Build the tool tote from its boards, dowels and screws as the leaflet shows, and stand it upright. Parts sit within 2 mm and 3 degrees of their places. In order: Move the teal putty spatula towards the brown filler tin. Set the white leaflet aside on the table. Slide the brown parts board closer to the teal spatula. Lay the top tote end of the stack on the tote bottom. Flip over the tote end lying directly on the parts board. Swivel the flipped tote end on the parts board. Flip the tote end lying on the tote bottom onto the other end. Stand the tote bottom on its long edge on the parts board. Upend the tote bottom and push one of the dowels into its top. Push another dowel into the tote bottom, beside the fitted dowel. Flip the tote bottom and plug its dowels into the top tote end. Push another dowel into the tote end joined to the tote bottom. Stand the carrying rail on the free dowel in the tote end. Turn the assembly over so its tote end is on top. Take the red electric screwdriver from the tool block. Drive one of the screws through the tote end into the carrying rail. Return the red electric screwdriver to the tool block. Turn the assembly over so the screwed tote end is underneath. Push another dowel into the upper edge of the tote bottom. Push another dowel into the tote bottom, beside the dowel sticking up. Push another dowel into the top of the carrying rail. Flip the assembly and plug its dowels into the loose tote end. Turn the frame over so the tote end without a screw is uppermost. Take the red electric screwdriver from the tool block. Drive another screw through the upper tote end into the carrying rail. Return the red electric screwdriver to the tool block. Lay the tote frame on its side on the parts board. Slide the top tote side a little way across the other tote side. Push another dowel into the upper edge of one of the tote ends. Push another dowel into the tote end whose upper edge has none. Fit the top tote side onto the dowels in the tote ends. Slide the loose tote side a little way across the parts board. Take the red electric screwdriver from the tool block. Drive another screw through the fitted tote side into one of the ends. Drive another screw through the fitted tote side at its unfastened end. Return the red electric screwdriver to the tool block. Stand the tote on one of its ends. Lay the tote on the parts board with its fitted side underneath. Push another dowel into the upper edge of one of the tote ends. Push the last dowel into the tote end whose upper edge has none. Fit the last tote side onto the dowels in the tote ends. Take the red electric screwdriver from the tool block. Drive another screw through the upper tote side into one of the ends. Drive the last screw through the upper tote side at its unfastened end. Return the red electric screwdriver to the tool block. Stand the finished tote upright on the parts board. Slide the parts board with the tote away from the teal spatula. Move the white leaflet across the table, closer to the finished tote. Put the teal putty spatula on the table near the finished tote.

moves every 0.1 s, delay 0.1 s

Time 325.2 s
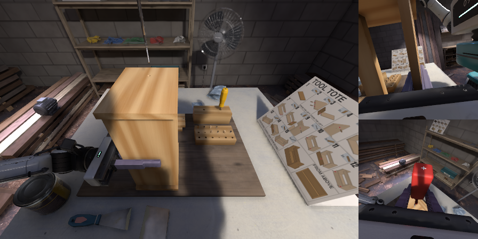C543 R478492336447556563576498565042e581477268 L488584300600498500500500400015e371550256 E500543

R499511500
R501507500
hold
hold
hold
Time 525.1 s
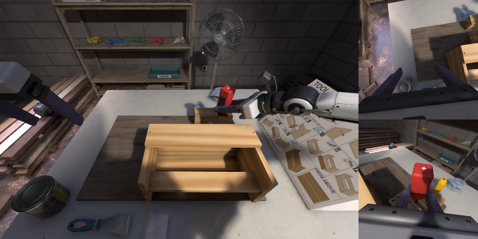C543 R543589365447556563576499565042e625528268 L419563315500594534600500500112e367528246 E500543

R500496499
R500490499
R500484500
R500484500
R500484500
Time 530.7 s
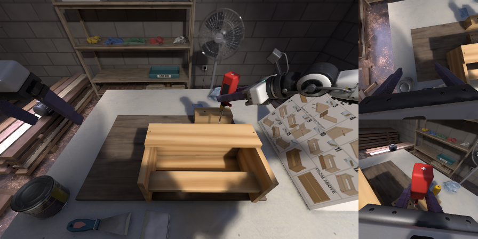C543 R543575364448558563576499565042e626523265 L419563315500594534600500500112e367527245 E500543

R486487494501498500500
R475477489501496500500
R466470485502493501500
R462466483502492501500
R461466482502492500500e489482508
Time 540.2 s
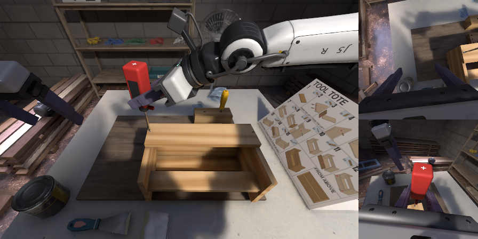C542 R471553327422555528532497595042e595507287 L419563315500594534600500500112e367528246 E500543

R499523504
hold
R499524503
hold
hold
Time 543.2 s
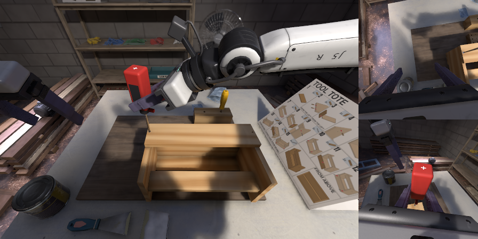C542 R471555327421555528532497595042e595507287 L419563315500594534600500500112e367528246 E500543

hold
hold
hold
hold
hold
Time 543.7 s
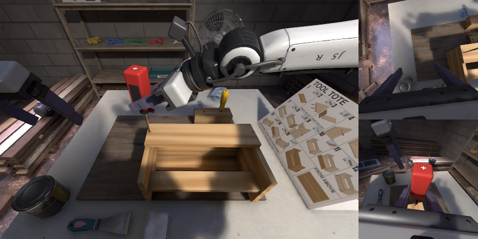C542 R471555327421555528532497595042e595508287 L419563315500594534600500500112e367528246 E500543

R500521504
R500517503
R500512503
R500505502
R501499501
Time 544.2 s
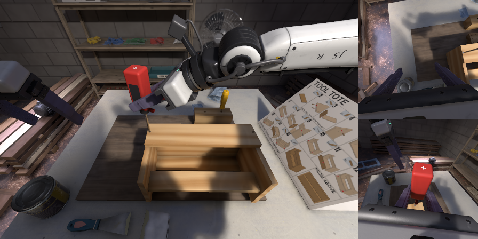C543 R471555326422556528532498595042e596508287 L419563315500594534600500500112e367527246 E500543

R501492500
R501484498
R502481498
R506481502500501500500
R513484505500502500500
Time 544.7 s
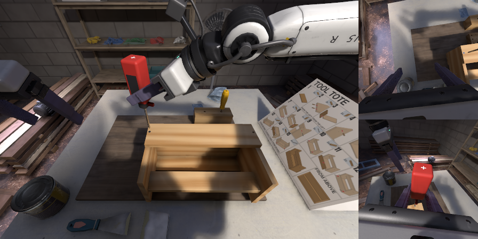C543 R472549326423557528534499594042e596505286 L419563315500594534600500500112e367527246 E500543

R526488509500504500500
R539493513500507501500
R549497517500509501500e533506478
R555502519500510500500e533508475
R557505520500510499500e532513475
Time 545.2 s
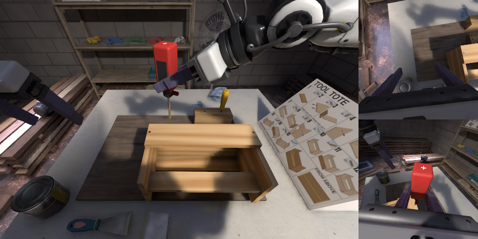C543 R492545333427556538545499589042e608507278 L419563315500594534600500500112e367527245 E500543

R556509520499510499500e529515476
R555513520500509500500e526518477
R553519519500509500500e524519477
R551525518500509500500
R550528517500509500500
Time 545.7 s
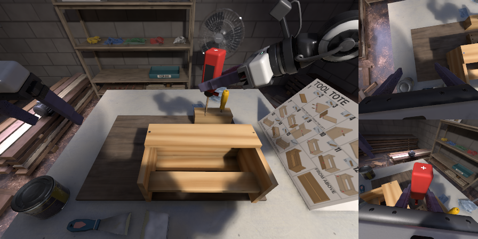C543 R522552344434557550560500580042e624516264 L419563315500594534600500500112e367527245 E500543

R549532517500509499500
R548533516500509499500
R546533516500508500500
R543532515500508500500
R534529511500507500500e505509490
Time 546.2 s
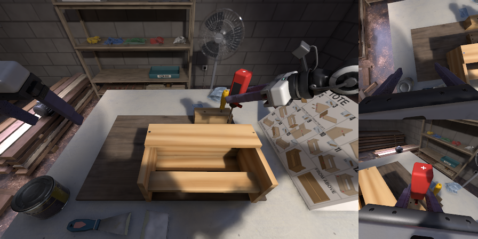C543 R549570353443557560572500569042e632527254 L419563315500594534600500500112e367527245 E500543

R524525508500504500500e503504494
R513520505500502500500e500503500
R505517501e500504501
R501511500500501499500
R500506500
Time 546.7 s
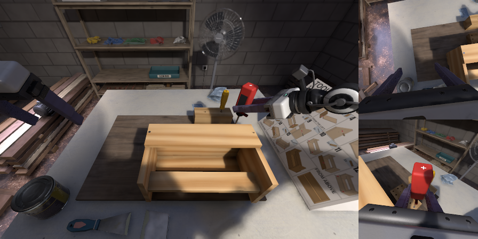C543 R558583357447557563576500565042e633531251 L419563315500594534600500500112e367528245 E500543

R499503499500500500500
R500501499
hold
hold
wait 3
R500501500
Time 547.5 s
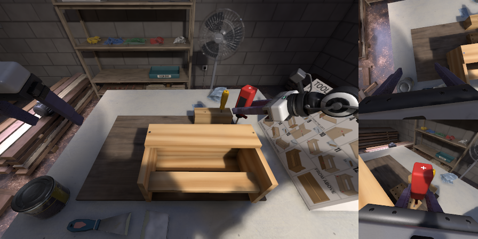C543 R558584357448557563577499564042e633532252 L419563315500594534600500500112e367527245 E500543

R500504500
R500508499501500501500
R500510499
R500510499
R500507500
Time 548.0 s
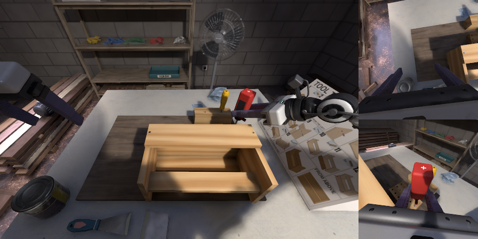C543 R558588356447556564577500564042e633533252 L419563315500594534600500500112e367527245 E500543

R500505500
R500507500
hold
hold
R500503500
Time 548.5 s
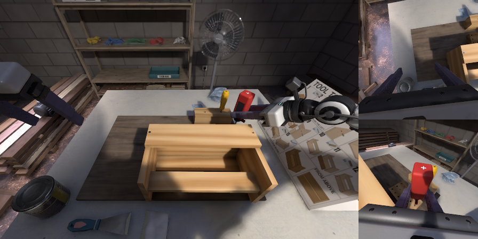C543 R558589357447556564577499564042e633533253 L419563315500594534600500500112e367528246 E500543

R501498500
R501493500
R500487500
R500484500
R500483500
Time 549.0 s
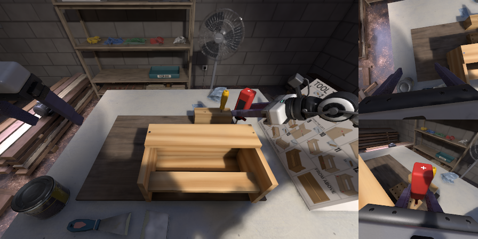C543 R558586356447556563577499564042e633533252 L419563315500594534600500500112e367527245 E500543

R499484500
R499485500
R500485499
R500486499
R500490500
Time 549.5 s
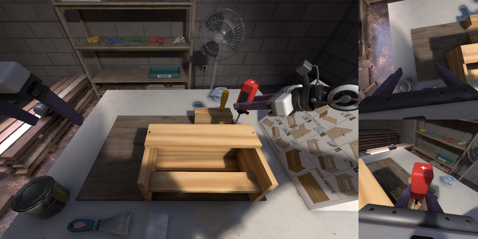C543 R558578356447556563577499564042e634531251 L419563315500594534600500500112e367527245 E500543

R500493500
R500496500
hold
hold
R500499500
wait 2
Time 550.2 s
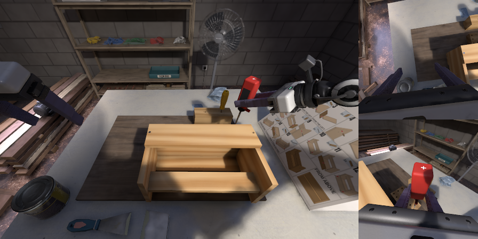C543 R558576356447556563577499564042e634531250 L419563315500594534600500500112e367527245 E500543

R498491498500499499500
R495481497499497497500
R491468495498495494500e495484507
R488458493497494492500
R487453491497493491500
R488454489498492492500
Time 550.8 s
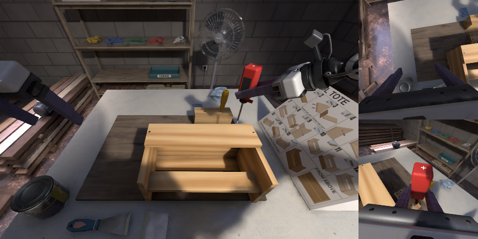C543 R554562354448562558572495569042e632524253 L419563315500594534600500500112e367527245 E500543

R492459485498490495500
R496464480499489498500
R501471475500487503500
R506477470500486506500
R510484466500486508500
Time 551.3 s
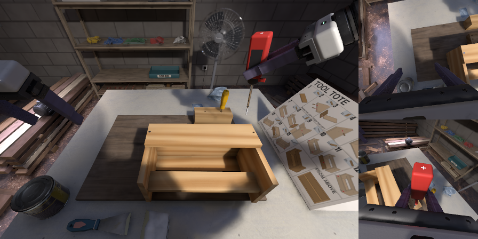C543 R551541345442568546556492582042e630519254 L419563315500594534600500500112e367527245 E500543

R512490464500486510500
R511498470500487509500
R509504478500490507500
R505510488499495504500
R502514494499498502500
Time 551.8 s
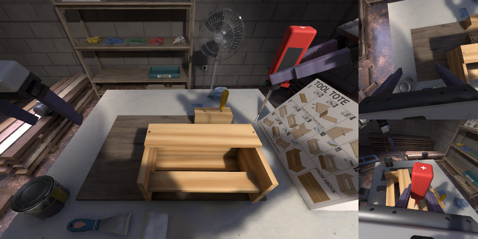C543 R556537328423557530535499594042e635527244 L419563315500594534600500500112e367527245 E500543

R501511498
R501507500
R500503500
hold
hold
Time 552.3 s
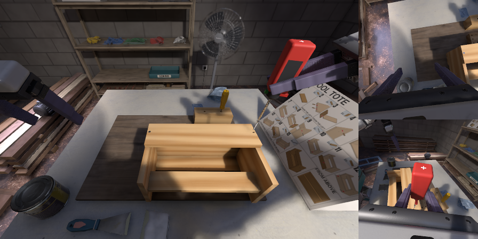C543 R557542327422556528533500594042e636529242 L419563315500594534600500500112e367527245 E500543

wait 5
R501501499
R501502499
R502503499
R502504499
R501504500
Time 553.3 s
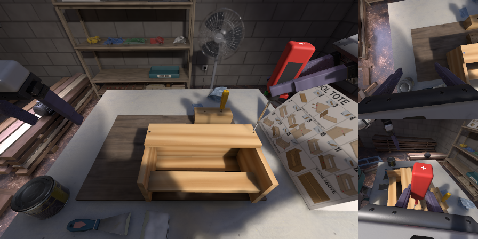C543 R557543326422556528534500594042e636530241 L419563315500594534600500500112e367527245 E500543

R500504500
R500505500
R500505500
R500505499
R500505499
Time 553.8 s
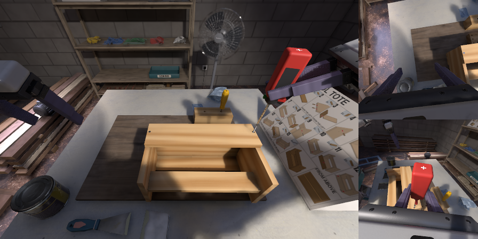C543 R557546326422556528534500594042e637531241 L419563315500594534600500500112e367527245 E500543

R500504500
R500504500
R500505500
R500505500
R501505500
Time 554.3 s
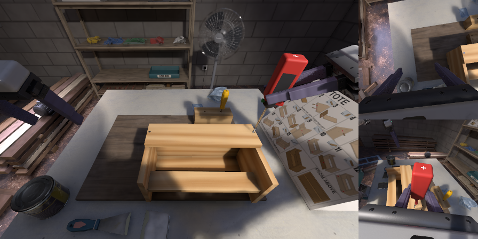C543 R557549326422556528534500594042e637531240 L419563315500594534600500500112e367527245 E500543

R500507500
R500508500
R500500500
hold
hold
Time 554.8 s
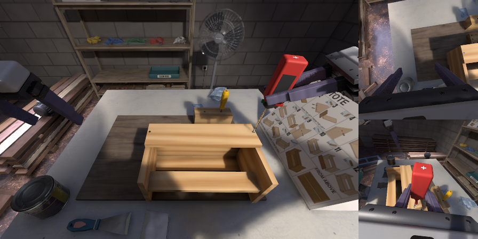C543 R558550326422556528533500594042e637532240 L419563315500594534600500500112e367527246 E500543

hold
hold
hold
hold
R500501499
R500504499
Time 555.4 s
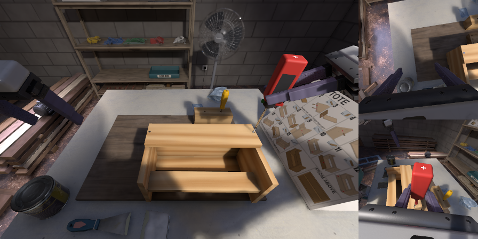C543 R558550326422556528533500594042e637531240 L419563315500594534600500500112e367527245 E500543

R500507500
R500510500
R500513500499500499500
R500516500
R500518500
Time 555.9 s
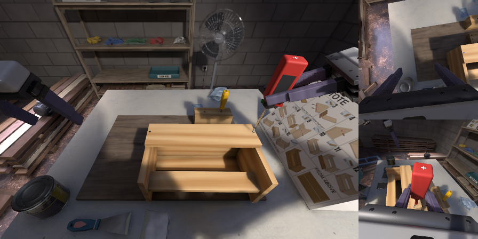C543 R558550327421555529534499594042e637532240 L419563315500594534600500500112e367527246 E500543

R500520501
R500521501
R500522501
hold
hold
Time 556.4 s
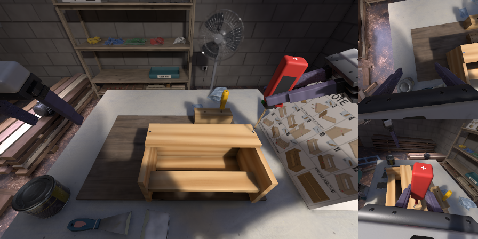C542 R558550327421555529534498594042e637532240 L419563315500594534600500500112e367528246 E500543

hold
R499521502
hold
R499521502
hold
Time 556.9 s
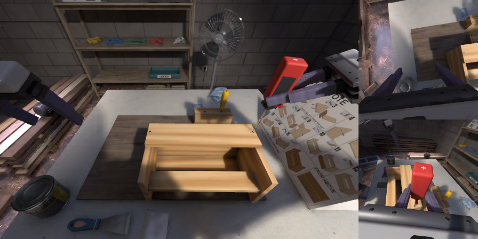C542 R558551327421555529533498594042e637532240 L419563315500594534600500500112e367527246 E500543

R499521501
hold
R499521502
R499521502
R499521502
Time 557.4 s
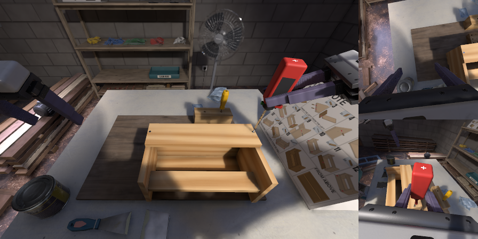C542 R558551327421555529533498594042e637533240 L419563315500594534600500500112e367527246 E500543

R499522502
hold
hold
hold
R499522502
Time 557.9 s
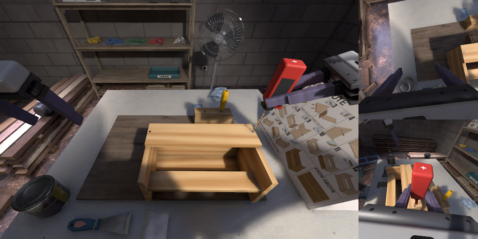C542 R558551327421555528533498594042e637533240 L419563315500594534600500500112e367527246 E500543

hold
hold
hold
R499521502
R499522502
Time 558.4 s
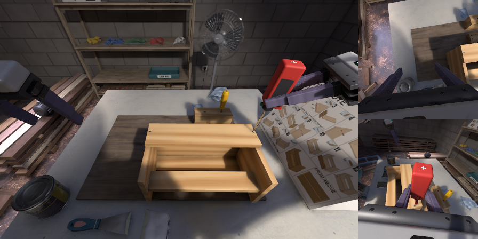C542 R558552327421555528533499594042e637533240 L419563315500594534600500500112e367527246 E500543

hold
hold
hold
R499521502
R499521502
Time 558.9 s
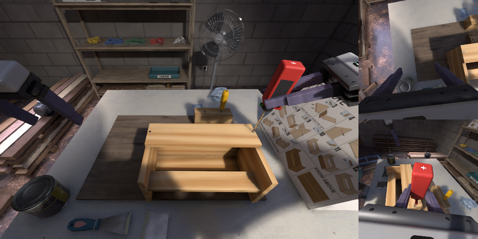C542 R558552327421555528533499594042e637533240 L419563315500594534600500500112e367527246 E500543

R499521502
R499522502
hold
hold
hold
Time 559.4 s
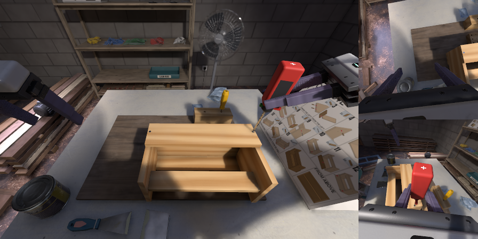C542 R558553327421555528533498594042e637533240 L419563315500594534600500500112e367527246 E500543

hold
R499521502
hold
R499521502
hold
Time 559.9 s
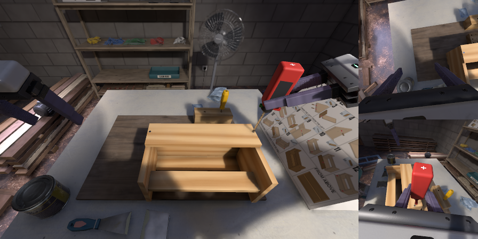C542 R558553327421555528533498595042e637533240 L419563315500594534600500500112e367527246 E500543

R499521502
hold
hold
R499521502
hold
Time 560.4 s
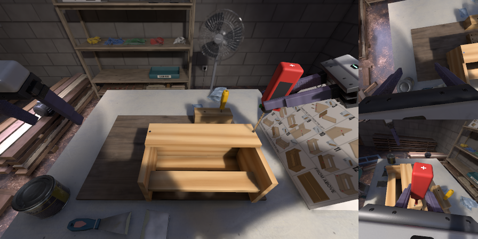C542 R558554327421555528533498595042e637533240 L419563315500594534600500500112e367527246 E500543

hold
hold
R499521502
hold
hold
